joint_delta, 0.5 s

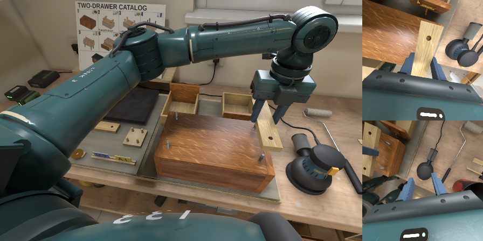R joints 105 49 -89 88 103 -85 -11, 534 -226 311, 18 24 -95, 79 -61 0, 44. L joints 91 8 -81 78 89 -100 88, 478 -21 237, 0 1 -100, 31 -95 -1, 41. Torso joints 490. Base. Head 26 45. Camera 102 35 541, 63 31 -71, 44 -90 0

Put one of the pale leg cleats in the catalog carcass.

R499501500501499502500500 L470489470491474544483490 T501 B500500500
